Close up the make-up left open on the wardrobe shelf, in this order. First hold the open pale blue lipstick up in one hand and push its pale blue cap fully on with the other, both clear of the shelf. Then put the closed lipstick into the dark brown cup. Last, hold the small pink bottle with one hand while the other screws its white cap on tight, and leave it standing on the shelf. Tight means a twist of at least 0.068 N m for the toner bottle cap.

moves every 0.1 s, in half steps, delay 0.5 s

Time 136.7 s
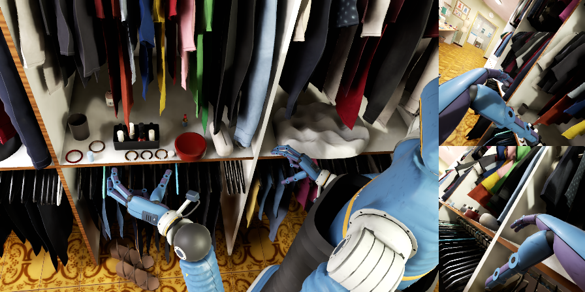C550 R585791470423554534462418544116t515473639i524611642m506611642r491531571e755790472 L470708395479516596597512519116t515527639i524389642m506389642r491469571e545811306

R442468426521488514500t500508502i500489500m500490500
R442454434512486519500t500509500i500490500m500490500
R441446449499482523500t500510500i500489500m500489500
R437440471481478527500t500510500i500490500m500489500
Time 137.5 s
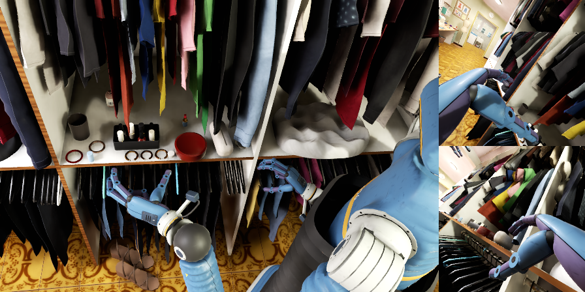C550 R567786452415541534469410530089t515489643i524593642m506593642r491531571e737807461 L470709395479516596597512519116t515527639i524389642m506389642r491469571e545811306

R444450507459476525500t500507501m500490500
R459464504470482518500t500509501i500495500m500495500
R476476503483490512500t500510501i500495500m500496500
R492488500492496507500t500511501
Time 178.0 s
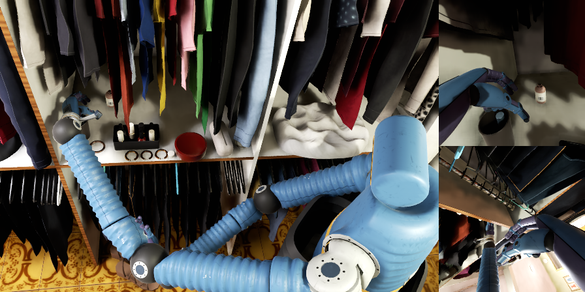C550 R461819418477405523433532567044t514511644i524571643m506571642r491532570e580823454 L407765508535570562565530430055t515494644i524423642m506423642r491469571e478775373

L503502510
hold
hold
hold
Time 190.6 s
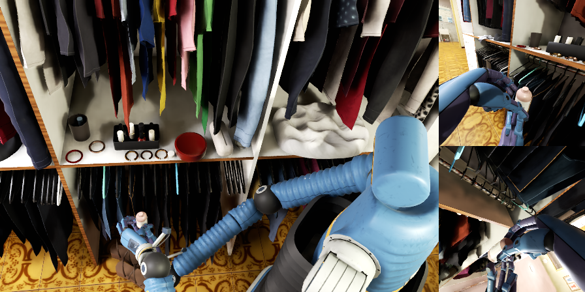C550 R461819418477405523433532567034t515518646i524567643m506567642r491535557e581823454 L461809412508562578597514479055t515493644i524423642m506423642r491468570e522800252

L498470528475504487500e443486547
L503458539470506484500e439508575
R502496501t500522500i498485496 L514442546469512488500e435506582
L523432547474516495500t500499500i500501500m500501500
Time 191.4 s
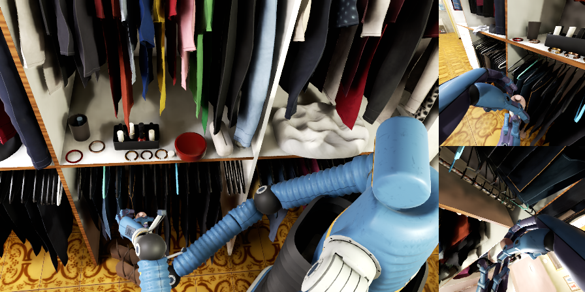C550 R461820418477405523433532567034t515518645i524567643m505567642r491535557e581823454 L461804418517573566597499475059t515495643i524422642m506422642r491468570e511799262

L522452564508540546500t500491501i500504499m500505499r500500498
L525452568501540544500t500498500i500502500m500502500r500500501
L534458577485538540500t500497500i500504500m500505500r500500501e463510597
R502496501 L543462585471534536500i500504501r500500501e465530646
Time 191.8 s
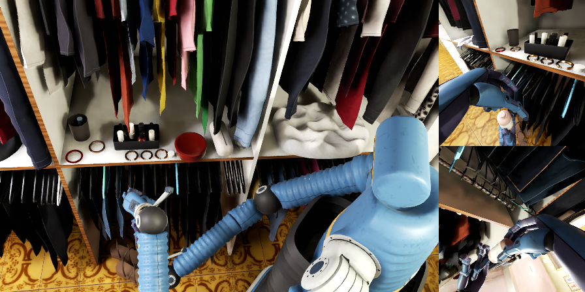C550 R461819417477405523433532567034t514518645i524566643m505567643r491535557e581823454 L465791429519581555590507458049t515490644i524426642m506426642r491468570e499797276

L552466595464530532500t500490501i500503500m500504499r500500498e461514669
L552468597463526528500t499500500m500501500r500500499e454476658
L548474590469520522500t500502500r500500501
L542482583478516517500r500500501
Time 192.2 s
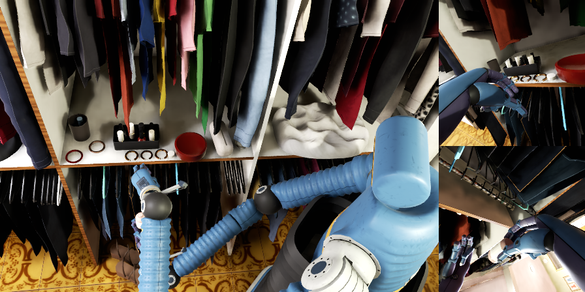C550 R461819417477405523433532567034t514518645i524566643m505567643r491535557e581823454 L470781445507586550564535431039t515485644i524430642m506430642r491469571e491797292

R502494499 L530488564489512512500
L520492544494506506500
L513494521499502502500
hold
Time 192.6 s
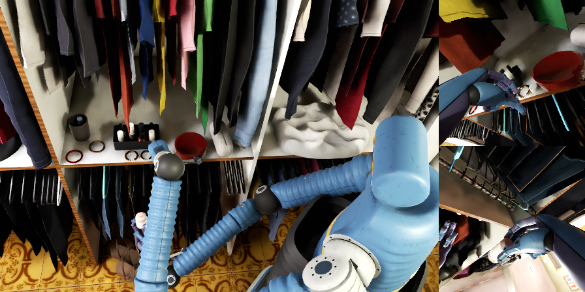C550 R461820418477405523433532567034t514518645i524566643m505567643r491535557e581824454 L479776463496597526542525413034t514482645i524433642m506433642r491469570e482795326

hold
L502496499500500500500
hold
L503500503498500499500
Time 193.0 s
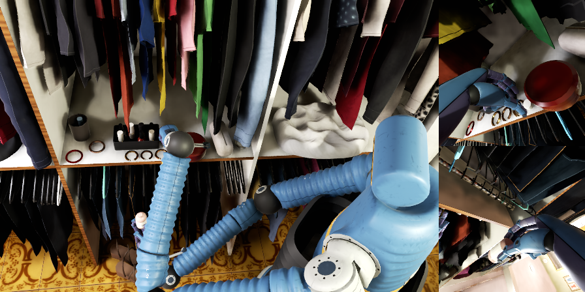C550 R461819418477405523433532567034t514518645i524566643m505567643r491535557e581824454 L483775473492598519536521409036t515484645i524433642m506433642r491468571e480792339

L502506506491500497500
L499514511484500495500
L498526515474500491500t500495500i500502499m500502499r500500499
L498534515474500491500t500500499i500499500m501500500r500501500
L499532511484500495500t500501500i500500501r500500501
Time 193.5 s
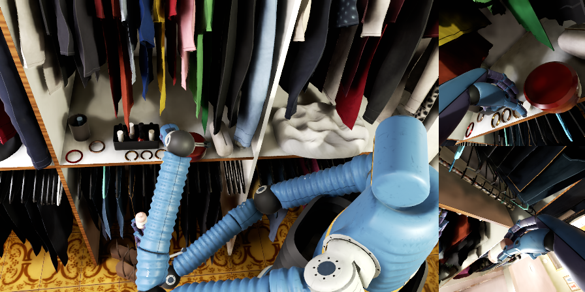C550 R461819418477405523433532567034t514518645i524566643m505567643r491535557e581824454 L483775473492598520536521409036t515484645i524433642m506433642r491468571e480792339

L501524502493500498500i500500501m500499501r500500501
L502516499
L502508499
L502502501
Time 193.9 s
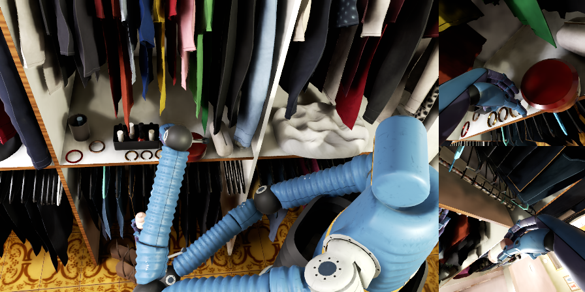C550 R461819418477405523433532567034t514518645i524566643m505567643r491535557e581824454 L482779475497600509537509407034t515483645i524433642m506434642r491468570e479790344

Rt503522499
Lt500498500i500503500m500503500
Lt500494500i500507500m500507500
Lt500490500i500505500m500505500
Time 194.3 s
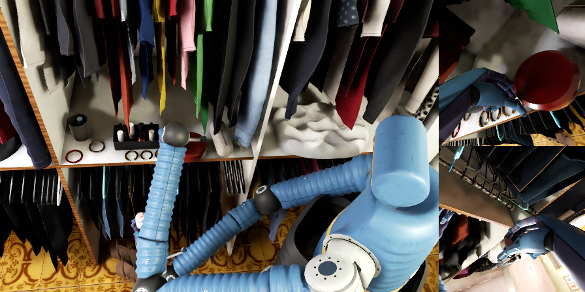C550 R461819417477405523433532567034t514518645i524566643m505567643r491535557e581824454 L482785475500600501537501407035t515484645i524434642m506433642r491469571e479790346

L502498501500500500500t500489500i500506500m500506500
Lt500499500i500505500m500502500
Lt501497500i500503499m500504498r500500499
Lt501492501i499504498m500506497r500500496
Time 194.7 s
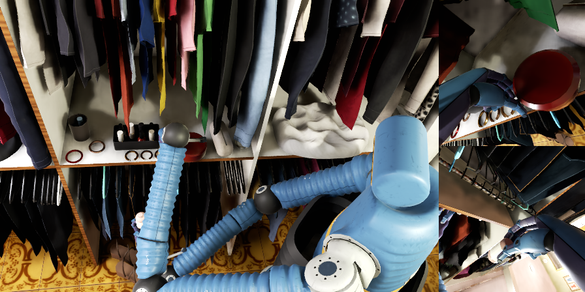C550 R461819418477405523433532567034t515518645i524567643m505567643r491535557e581824454 L482785475500600501537501407035t515484644i524434642m506434642r491469571e479791346

Rt501522500m501487495 Lt501486500i499505497m500507496
Lm500506497r500500496
Lt501485500i499505498m500507498r500499496
hold
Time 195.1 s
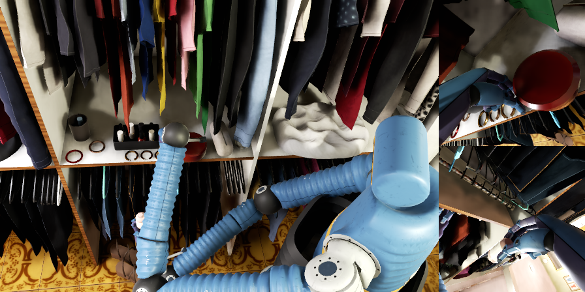C550 R461819418477405523433532567034t515518645i524567643m505567643r491535557e581824454 L482785475500600500537500407024t514479644i524441643m506439643r491469571e479791346

Lt501486500r500499496
hold
Lr500499497
L502496499r500499497
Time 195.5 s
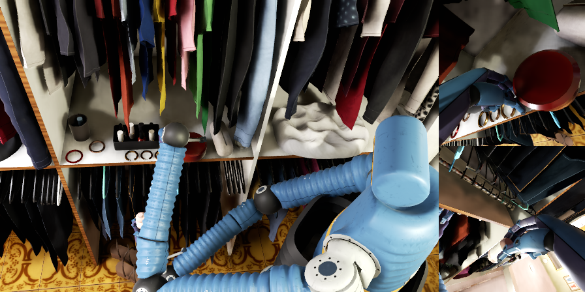C550 R461819418477405523433532567034t515518645i525567643m506567643r491535557e581824454 L482785475500600500536500407022t515479644i524442642m506440642r491469567e479791346

L502490499
L500480494499494502500r500498498
L497468484497488505500
L493462471495476506500
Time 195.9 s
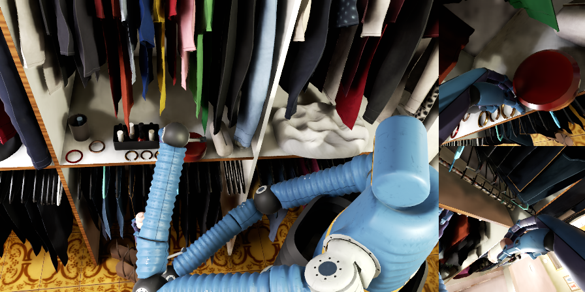C550 R461819418477405523433532567034t515518645i525567643m506567643r491535557e581824454 L482785475500600500537500407022t514478644i524442642m506440642r491467562e479791346

L491462457494464506500
L488470445494452506500
L483482436495446506500
L477498425499444504500
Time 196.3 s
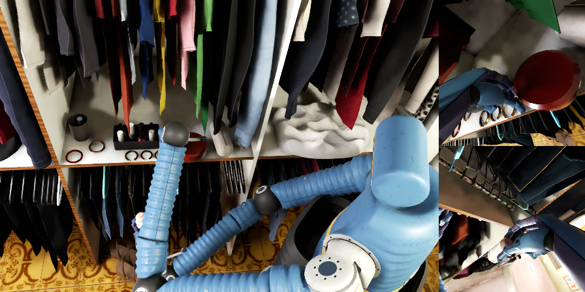C550 R461819418477405523433532567034t515518645i525567643m506567643r491535557e581824454 L482784475500600500538500407022t515478644i524441642m506440643r491466559e479790347

L473510418502444501500e502508439
L468520409504448499500e494488410
L462526403506454498500e494482391
L458532396506458498500e507498385
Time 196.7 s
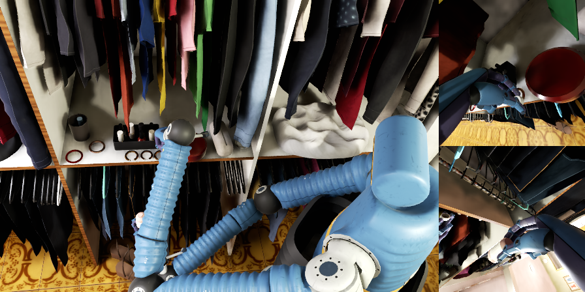C550 R461819418477405523433532567034t515518645i525567643m506567643r491535557e581824454 L479777466496600496559499420022t515478644i524441642m506440643r491465558e477786345

L456532396508462498500e518510388
L459534406506466498500t501487500m499508496r500499499e522510395
L467536420506472498500e523510409
L476532442504480499500e521508431
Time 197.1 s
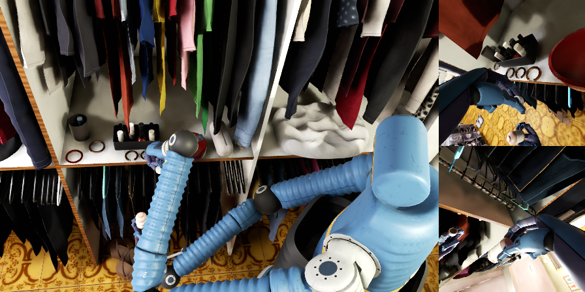C550 R461819418477405523433532567034t515518645i525567643m506567643r491535557e581823454 L473779449497600496586501449022t515478644i524441642m506440643r491465558e477785332

L486530462502486499500e516508451
R502494501 L494520481500492500500
L498514494
L502506499
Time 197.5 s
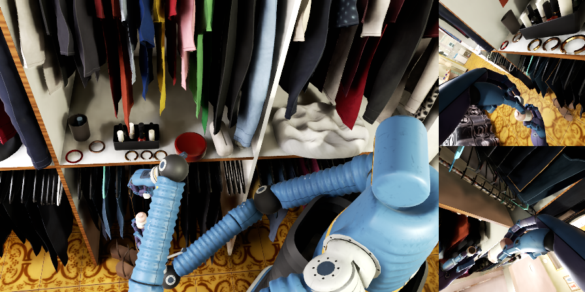C550 R461819418477405523433532567034t515518645i525567643m506567643r491535557e581823454 L464787428499600501597501475022t515478644i524441642m506440643r491464558e479785309

Ri497484494
hold
hold
L504498499
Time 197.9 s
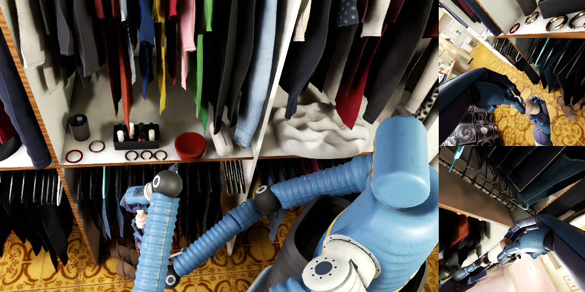C550 R461819418477405523433532567034t515518645i525567643m506567643r491535557e581824454 L461794419500600504599501487022t515478644i524441642m505440642r491464557e483786299

L504502499
L506506498502500501500
L506510500503500503500
L506510498
L504510501
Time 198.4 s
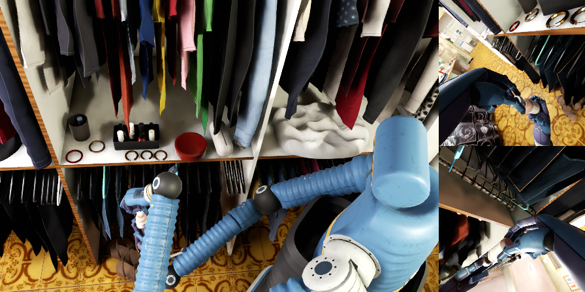C550 R461819418477405523433532567034t515518645i524567643m506567643r491535557e581824454 L460795418500600503599501487022t515478644i524441642m505440642r491464557e483787298

L502508501
L502506501500502500500
L502502499500518500500
L504498499499536502500
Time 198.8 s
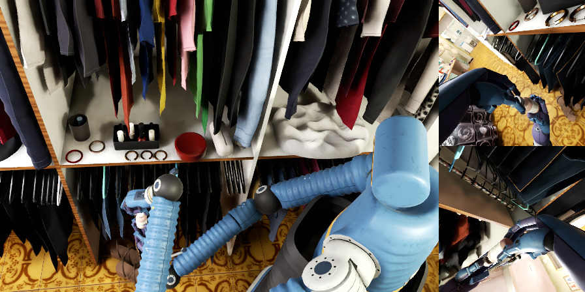C550 R461819418477405523433532567034t515518645i524567643m506567643r491535557e581824454 L461797418499600505599502487022t515478644i524441642m505440642r491464557e484788297

L504498499499552504500
L502498499499562504500t500488500i499505499m501508497
L502498499499570502500e511462432
L502498499501576502500
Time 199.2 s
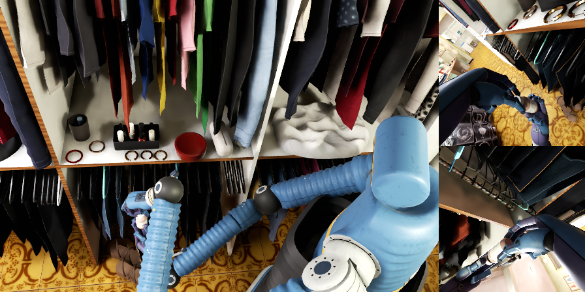C550 R461819418477405523433532567034t515518645i524567643m506567643r491535557e581824454 L461799418498600505599502486022t515477644i524441642m505440642r491464557e485789296

L501498498501582504500
L501500498499586504500
L502498499499588504500
L500498500501590502500
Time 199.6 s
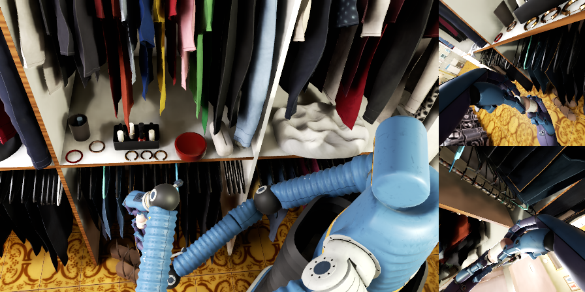C550 R461820418477405523433532567034t515518645i524567643m506567643r491535557e581824454 L461800418498600504589504454022t515478644i524441642m506440642r491464557e486784287

L500498500501590502500
L501498502499590504500
L501498502499590504500
L501498502499590502500
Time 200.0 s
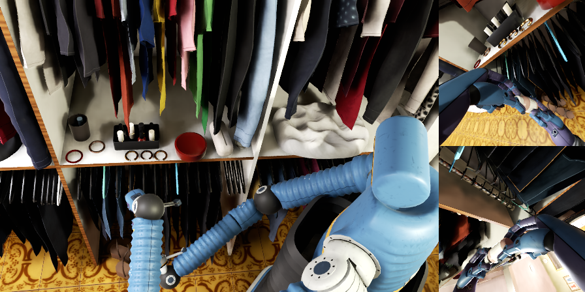C550 R461820418477405523433532567034t515518645i524567643m506567643r491535557e581824454 L461800417498600504548504413022t515478644i524441642m507440642r491464557e488776277

L502498501499588502500
L503498503499582502500
L503498503499576502500
L502498501499568502500
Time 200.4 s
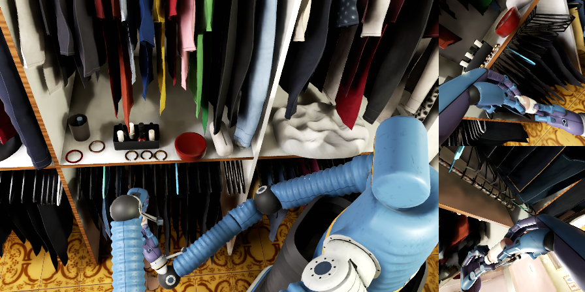C550 R461820418477405523433532567034t515518645i524567643m506567643r491535557e581824454 L461800417497600504478503403022t515478644i524441642m507440642r491464557e485775281

L502498501499560502500
L502498501497552503500
L502498501497534503500
hold
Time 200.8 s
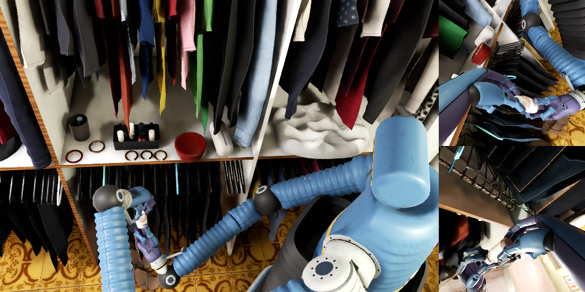C550 R461820418477405523433532567034t515518645i524567643m506567643r491535557e581824454 L460800418498600505426502433022t515478644i524441642m507440642r491464557e481778294

hold
hold
L504496501t500493500i499503499m500505498
Lt500499500i500501500m500501500
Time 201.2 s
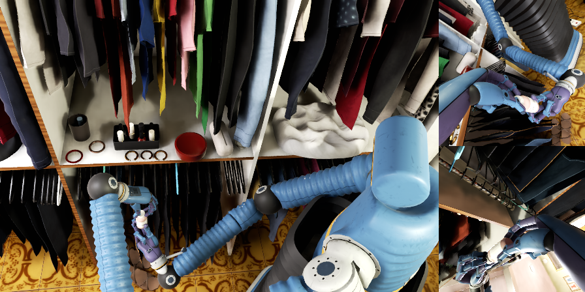C550 R461819418477405523433532567034t515518645i524567643m506567643r491535557e581824454 L460800418498600505407500464022t515478644i524441642m507440642r491464557e479778301

Lt500501500i500499500m500499500
L502496499500496500500
L502496499501476498500t500501500i500499500m500499500e506498477
L502496499501452498500t500501500i500499500
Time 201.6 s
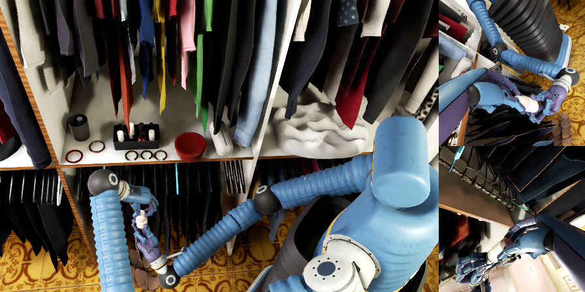C550 R461819418477405523433532567034t515518645i524567643m506567643r491535557e581824454 L460800418497600505405499470022t515478644i524441642m507440643r491464557e478778303

L504496499501432498500t500504500i500496500m500496500
L506496498503418497500t500508499i500490499m500493499r500503505
L504496499503406495500t500508499i500492499r500502506
L504496499503400495500t500504500i500496500r500502506
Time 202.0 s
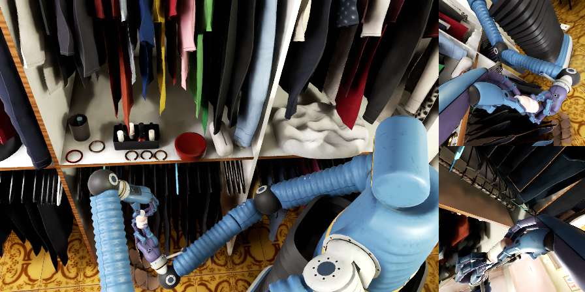C550 R461819418477405523433532567034t515518645i524567643m506567643r491535557e581824454 L460800418498600505407500463025t515479644i524440643m507438643r491464557e479778301

L504496501503402497500t500501500r500501507
L504494501503406497500i500501500r500502506
L504494501503408497500r500502505
L505496503503410497500m500501500
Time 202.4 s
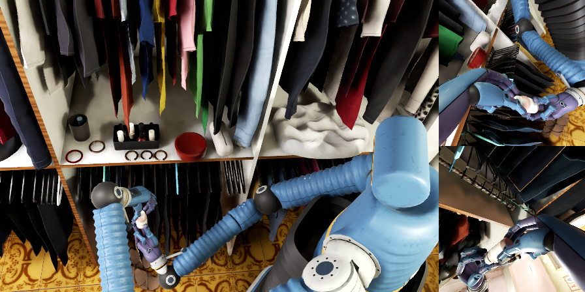C550 R461819418477405523433532567034t515518645i524567643m506567643r491535557e581823454 L460800417498600504435502424036t515484644i524433642m507433642r491466560e482777291

L505496503503410497500
L505496503503406497500
L505496503501402498500
L505496503501404498500
